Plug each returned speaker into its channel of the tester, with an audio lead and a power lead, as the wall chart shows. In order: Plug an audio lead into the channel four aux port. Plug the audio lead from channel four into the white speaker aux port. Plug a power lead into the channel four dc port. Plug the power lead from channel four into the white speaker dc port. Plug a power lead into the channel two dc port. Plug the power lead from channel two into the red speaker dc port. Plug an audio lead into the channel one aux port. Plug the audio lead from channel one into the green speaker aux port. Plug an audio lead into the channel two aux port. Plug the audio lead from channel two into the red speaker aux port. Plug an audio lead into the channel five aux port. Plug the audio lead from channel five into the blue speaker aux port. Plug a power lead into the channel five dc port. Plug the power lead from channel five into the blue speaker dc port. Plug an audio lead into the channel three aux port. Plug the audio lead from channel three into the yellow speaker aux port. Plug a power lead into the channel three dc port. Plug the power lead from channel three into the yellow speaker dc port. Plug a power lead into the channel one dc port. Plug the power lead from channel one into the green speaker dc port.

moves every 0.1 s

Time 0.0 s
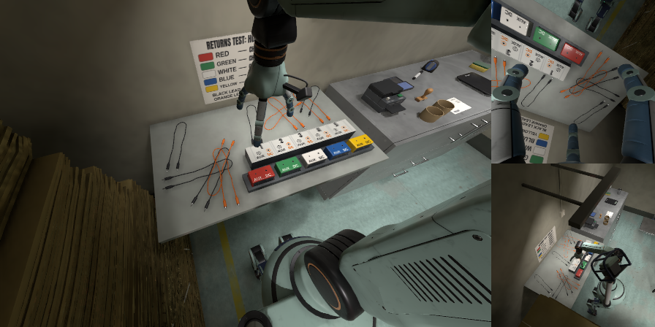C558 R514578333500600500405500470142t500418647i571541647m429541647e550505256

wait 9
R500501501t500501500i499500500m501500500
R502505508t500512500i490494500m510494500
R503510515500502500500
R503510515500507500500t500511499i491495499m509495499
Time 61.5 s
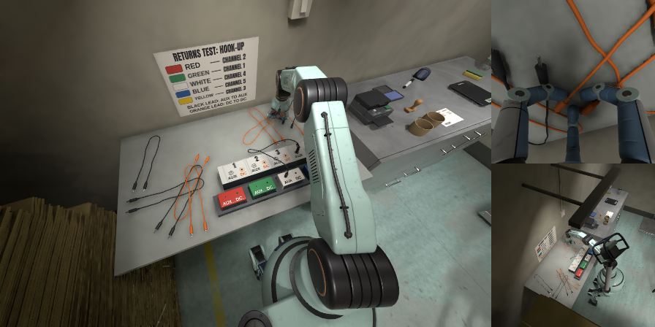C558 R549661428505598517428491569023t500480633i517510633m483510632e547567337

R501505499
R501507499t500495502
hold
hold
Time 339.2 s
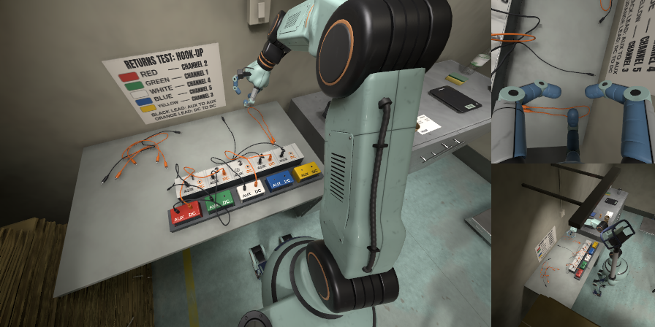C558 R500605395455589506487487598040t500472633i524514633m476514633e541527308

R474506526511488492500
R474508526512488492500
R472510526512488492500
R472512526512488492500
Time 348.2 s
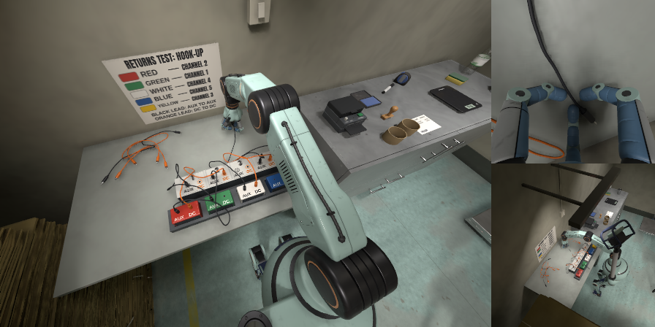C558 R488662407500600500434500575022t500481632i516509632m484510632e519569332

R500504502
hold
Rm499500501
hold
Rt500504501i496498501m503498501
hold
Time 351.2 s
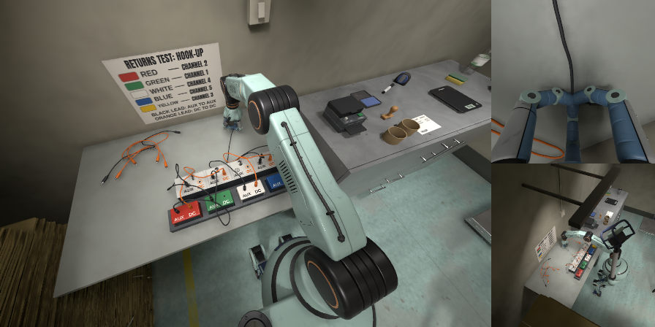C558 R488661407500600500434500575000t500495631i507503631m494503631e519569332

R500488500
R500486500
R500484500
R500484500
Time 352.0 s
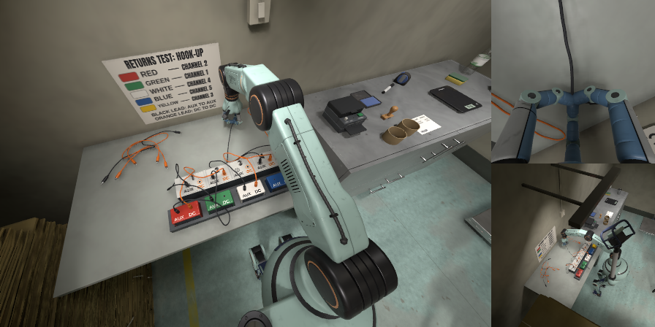C558 R488651408500600500434500575000t500495631i507503631m494503631e519565330

hold
hold
hold
R500494500t500513489m519490482
R500487500t500505493i488494489m511494489
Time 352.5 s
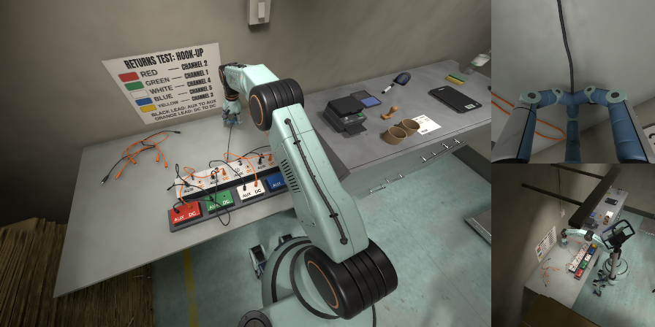C558 R488651407500600500434500575000t500495631i507503631m494503631e519564330

R500485500t500490499i504503498m495503498
R500488500t500480501i516510501m484510501
R500493500t500478504i518513503m481513503
Rt500483503i515511503m484511504
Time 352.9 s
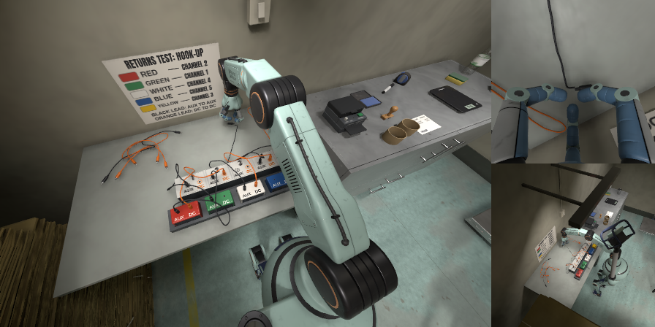C558 R488646408500600500434500575018t500481631i515507631m486508630e520562329

Rt500494501i507505501m493505501
Ri502501500m498501500
hold
hold
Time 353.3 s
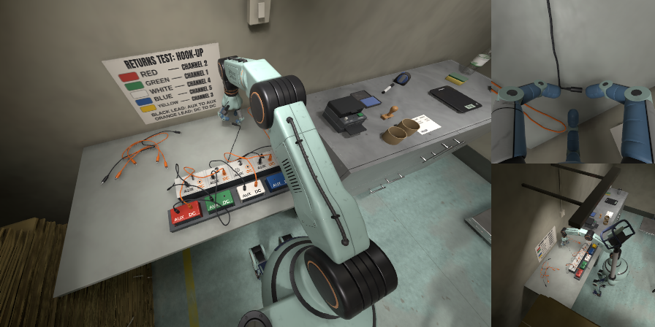C558 R488645407500600500434500575041t500471633i525514633m475514632e520562329

R501499504500498500500t500502500i496497500m504498500
R502499508501496500500t500507500
R501500507501493500500i496498500m504498500
R500500503502490500500i495498500m504497500
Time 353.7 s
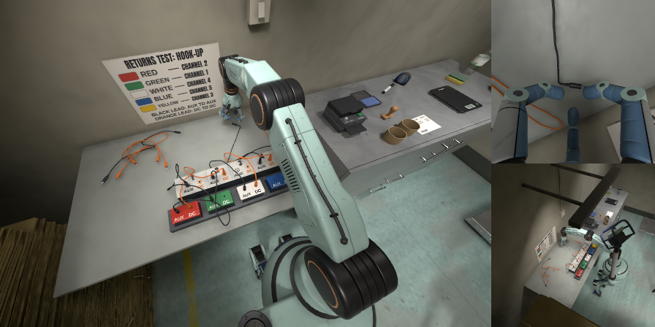C558 R489645410500600501428499570031t500478633i521512633m479512632e520564330

R500499501503487500500t500503499i496498500m504497500
R501499501503485501500t500500499i497498499m502498499
R501500502503484501500t500507495i489493493m511494493
R501500502503483500500t500502498i495497497m505498497
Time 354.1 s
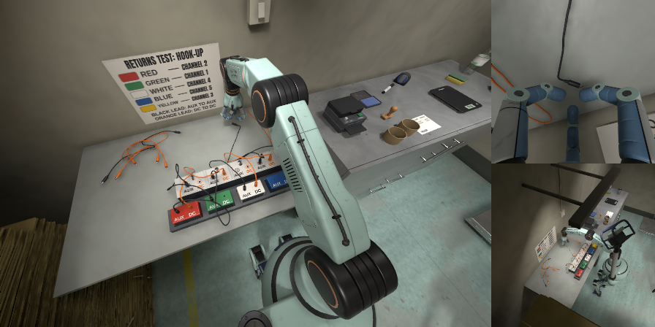C558 R489645411498600505415495552017t500482630i514508630m486508629e521561329

R500499501503483500500t500508496i488493493m512493493
R500500501503484500500t500497503i505503504m495503504
R500500501504484499500t500497503
R500500501504484499500
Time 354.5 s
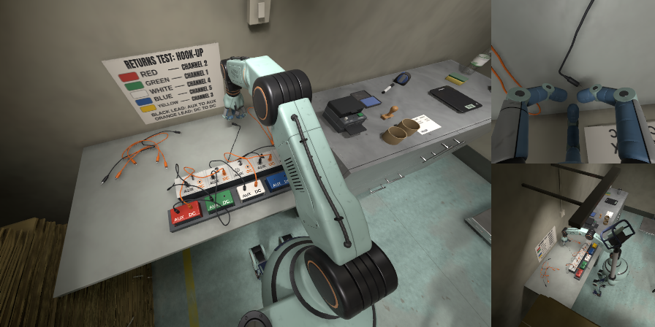C558 R489645411497599510404494529020t500481632i515508631m485509631e521558328

R500499501503484500500
R501499502503485500500
R501500501503488499500
R500500501503490499500
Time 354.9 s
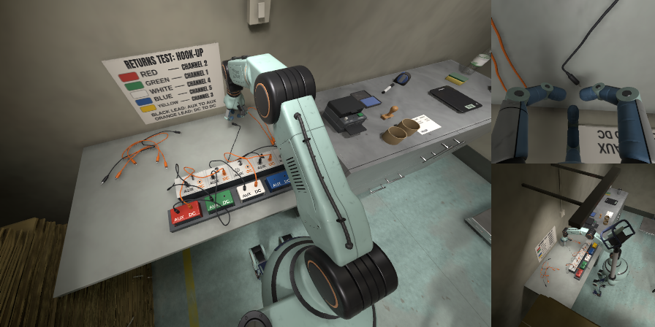C558 R489645412495599513401494508024t500480632i517509632m483510632e522556327

R500499505502493499500
R501499508501496500500
R502500506
hold
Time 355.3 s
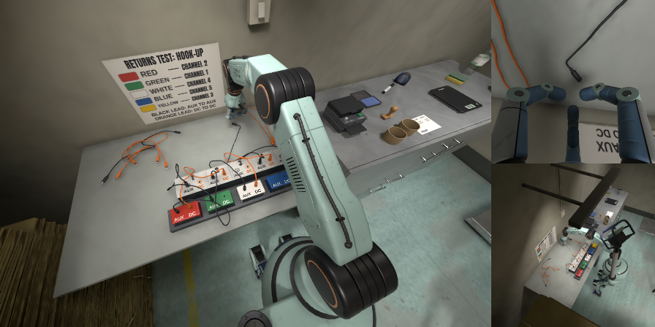C558 R490645414495599515400494503024t500480632i517509632m483510632e522557328

R500500500
hold
R500501500
R503507499
R505515497
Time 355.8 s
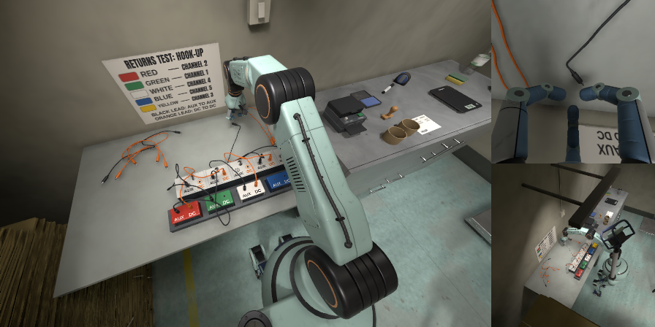C558 R490646414495599514400494503024t500480632i517509632m483510632e522557328

R507520496
R508522496
R507521496
R506520497
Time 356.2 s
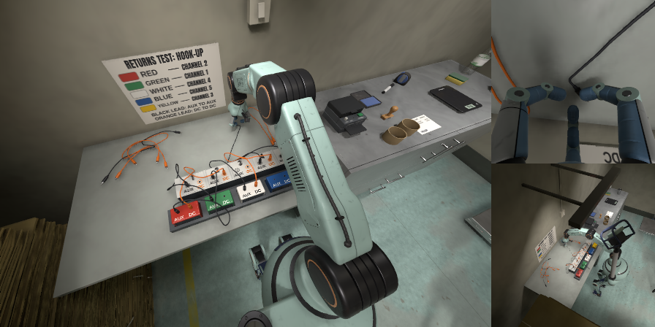C558 R493656412495599514400494503024t500480632i517509632m483510632e523558329

R504518498
R502515499
R501511499
R500508499
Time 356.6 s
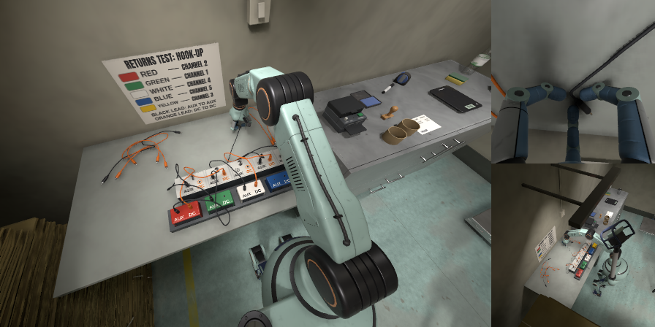C558 R494661412494599515400494503023t500480632i517509632m483510632e523561330

R500505500
Ri501501501
hold
Ri502501502
Rt500504501i498498502m504498500
hold
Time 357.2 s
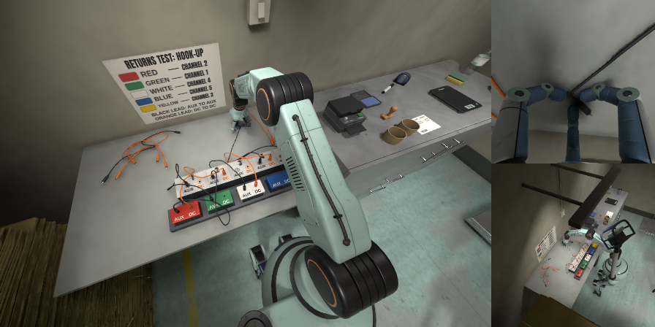C558 R494662412495599514400494503023t500481632i516510631m483510632e523561330

R499505501t500504501m504498500
Rt500503501i497498501m504497500
Rt500503501m504498500
R500506501t500503501i497499502m504498500
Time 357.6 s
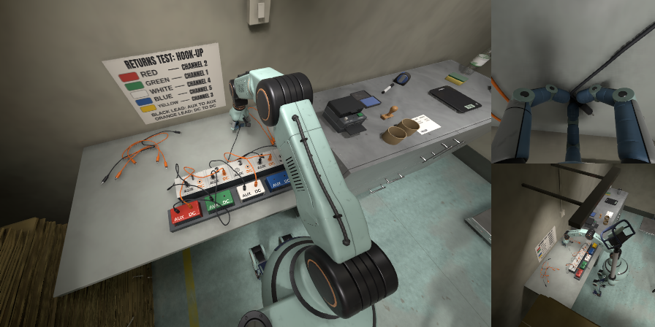C557 R494662412495599514400494503011t500487632i512507631m488507632e523561330

Rt500503501i498498502m504498500
R499506500t500503501i502501502m504498500
Rt500503501m500499500
Rt500503501m499500500
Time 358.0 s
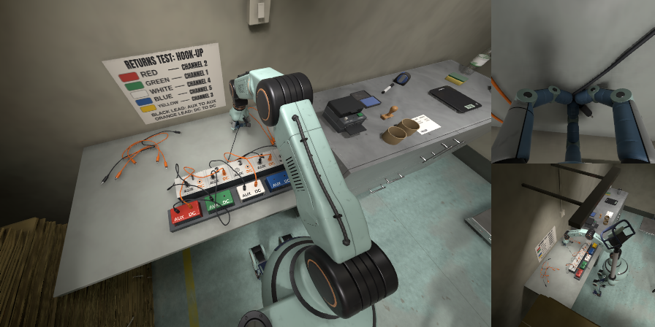C557 R494662412495599515400494503005t500491631i510507631m491505633e523561330

Rt500503501
R499506500t500503501
Rt500503501
Rt500503502
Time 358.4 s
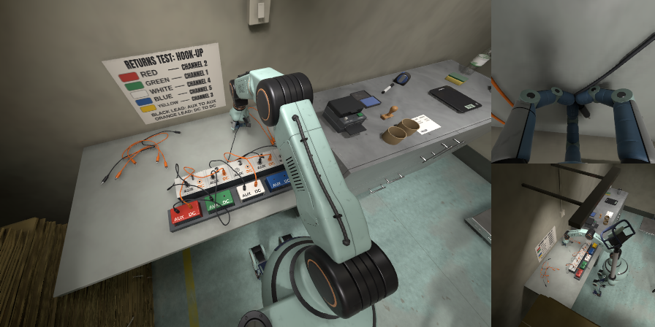C557 R494662412495599515400494503004t500494631i510507630m490505633e523561331

Rt500503501
R498503500t500503497i495496497m509496494
R498499500t500509493i488491491m516491487
R498494500t500514488i482487484m521488480
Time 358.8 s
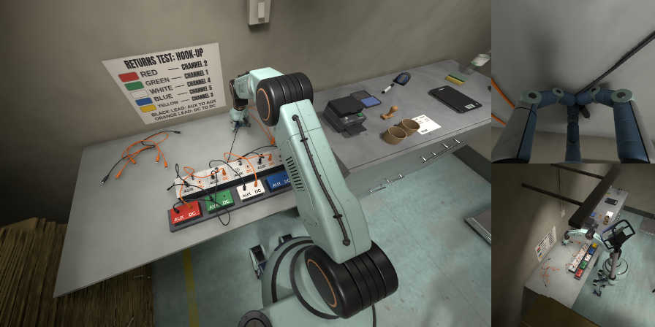C558 R494662412495599514400494503002t500495631i510508630m492505632e523561330

R499488500t500512491i484489487m517491485
R500484500t500509494i489491492m512493490
R500483500t500505497i493494496m508496494
R500482501t500506496
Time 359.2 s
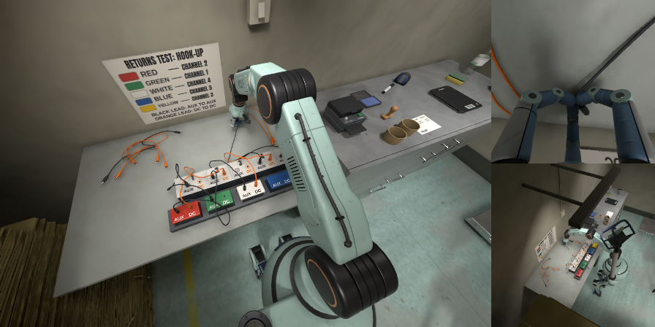C558 R494656412495599515400494503000t500496631i509507631m493503631e524558329

R500484501m509496493
R500490500
Rm509495493
hold
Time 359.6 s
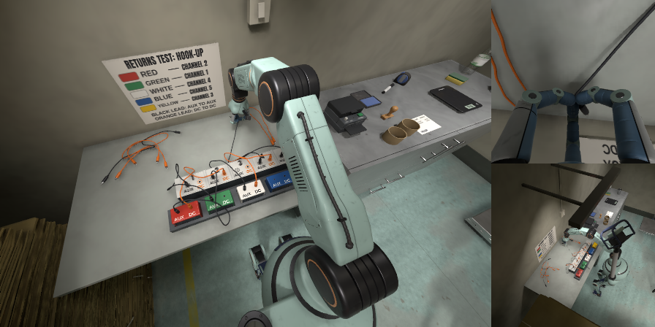C558 R494651412495599515400494503000t500495631i509507631m493504632e524556328

hold
hold
R500489500t500508495i490492493m511494491
R500477500t500508494i489492492m512494490
R500467500t500509494
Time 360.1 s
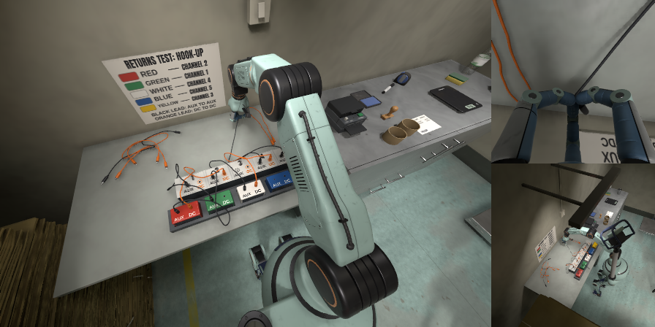C558 R494646412495599515400494503000t500495631i509507631m493504632e524554327

R500462500
R500456500
R500453500m512493490
R500451500t500510493i488491491m513492489
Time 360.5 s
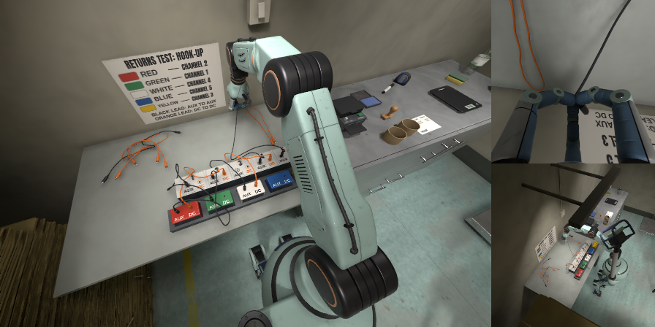C558 R494628412494599515400494503000t500496631i509507631m493504632e526547323

R500450501t500512491i485489488m516491486
R500455501t500514489i483488485m518490483
R500460500t500516487i481487482m521488480
R500466500t500517485i479486479m523487476
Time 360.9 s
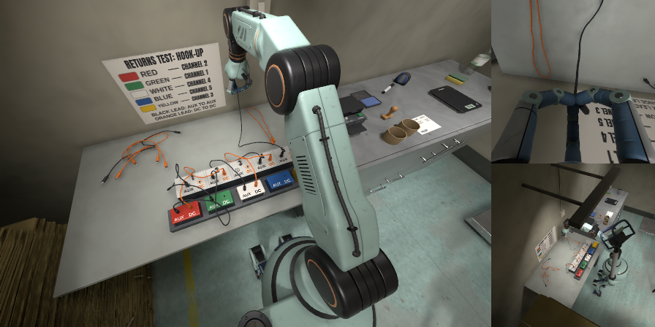C558 R494608412494599515400494503000t500496632i509507631m493504632e526544321

R500473500
R500486500t500518485
R500496500t500517485
Rt500514489i483488485m518490483
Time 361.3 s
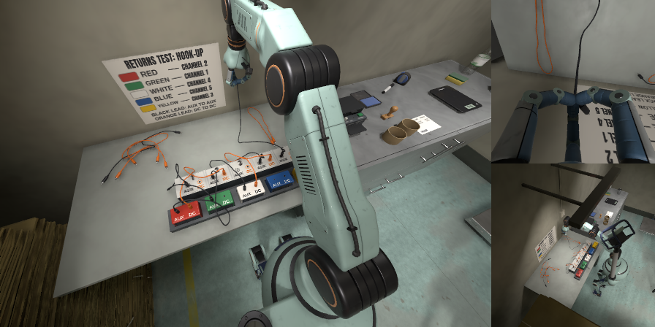C558 R494601412494599515400494503000t500496632i508507631m493504632e526545321

Rt500510492i487491490m514492488
Rt500509493i489491491m513493489
B499501500
B497505500
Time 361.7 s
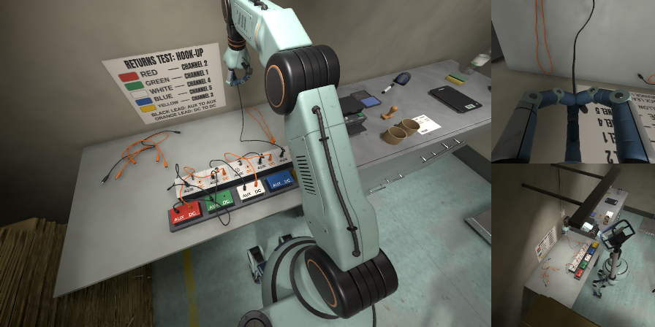C558 R494601412494599514400494503000t500496632i509507632m493504632e526545321

B493513500
B489521500
B485527500
B484530500
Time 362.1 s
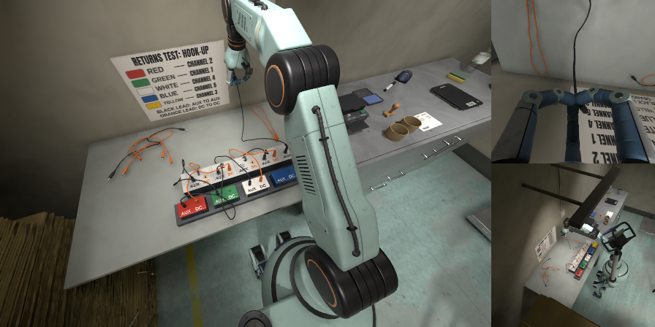C558 R494601412494599514400494503000t500496632i509507632m493504632e525545320

B484530500
B486526500
B489520500
B493512500
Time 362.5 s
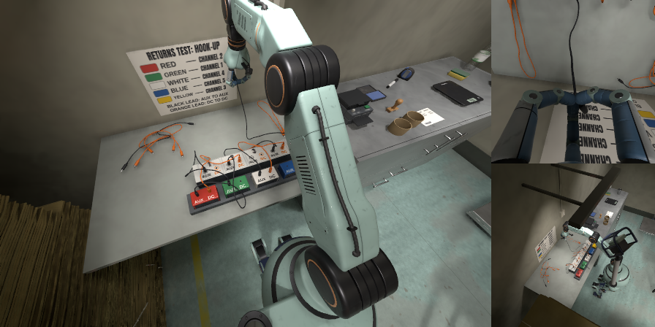C557 R494600412495599515400494503000t500496632i509507632m493504632e527545322

hold
hold
hold
hold
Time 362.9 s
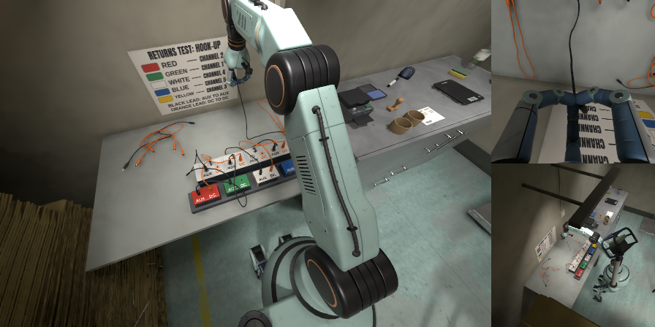C558 R494601412495599515400494503000t500496632i509507632m493503632e526545321

hold
hold
hold
hold
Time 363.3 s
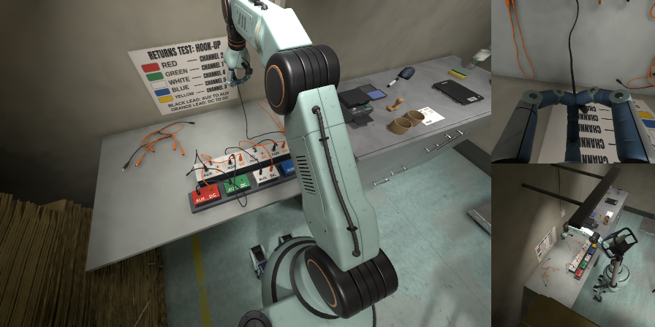C558 R494601412495599515400494503000t500496632i509507632m493503632e526545321

hold
R504500494499502501500
R509500489497504503500
R512499486495507504500
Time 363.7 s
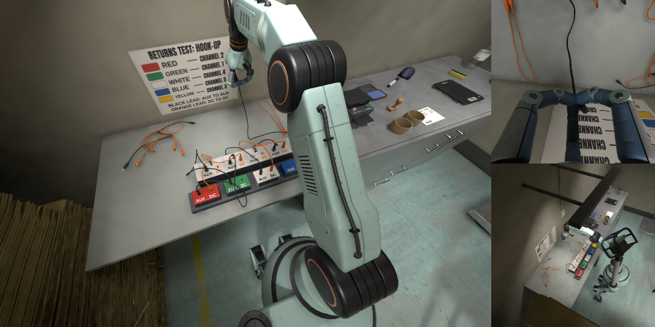C558 R496601409493599513401492506000t500496632i509507632m493503632e528542319

R512500485494510505500
R513500484493512507500
R515499482492513507500
R516499481491514507500t500511492i487491489m514492488
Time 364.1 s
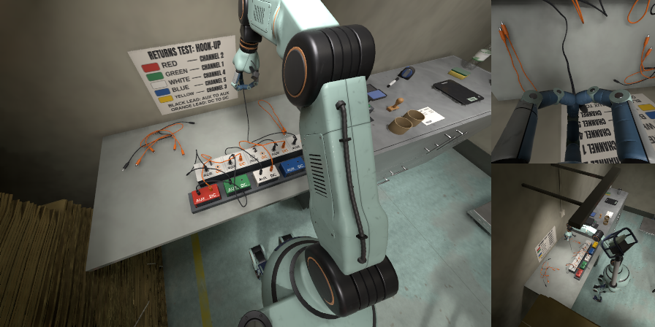C558 R500601403486599506403485521000t500496632i509507632m493504632e533535316

R516500481491515507500t500510493i488491490
R516500481491515507500m513493489
R515500481491514507500
R515500482492514507500
